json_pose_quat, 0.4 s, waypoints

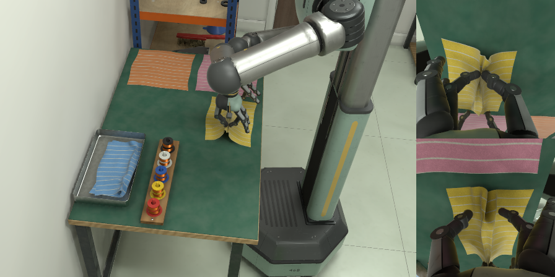R 309 -83 44, 1 -1 -100, -99 12 -1, 48, tips 0 -34 145, 23 103 129, 0 32 147, -23 101 130. L 343 82 61, 1 0 -100, 99 -13 1, 0, tips 0 1 144, 23 -78 145, 0 -17 145, -23 -79 145. Base. Camera 509 1373 1294, -6 -70 -71, -100 4 4
{"right": {"position": [0.309, -0.083, 0.044], "rotation": [0.000, -0.662, 0.749, -0.005], "gripper": 0.048, "thumb": [0.000, -0.034, 0.145], "index": [0.023, 0.103, 0.129], "middle": [0.000, 0.032, 0.147], "ring": [-0.023, 0.101, 0.130]}, "left": {"position": [0.343, 0.082, 0.061], "rotation": [0.006, 0.752, 0.659, 0.004], "gripper": 0.000, "thumb": [0.000, 0.001, 0.144], "index": [0.023, -0.078, 0.145], "middle": [0.000, -0.017, 0.145], "ring": [-0.023, -0.079, 0.145]}, "base": [0.000, 0.000, 0.000]}

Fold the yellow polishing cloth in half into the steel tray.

{"right": {"position": [0.307, -0.082, 0.033], "rotation": [-0.003, -0.662, 0.749, -0.001], "index": [0.023, 0.102, 0.129], "ring": [-0.023, 0.102, 0.129]}, "left": {"thumb": [0.000, -0.011, 0.138], "index": [0.023, -0.079, 0.145], "middle": [0.000, -0.003, 0.139]}}
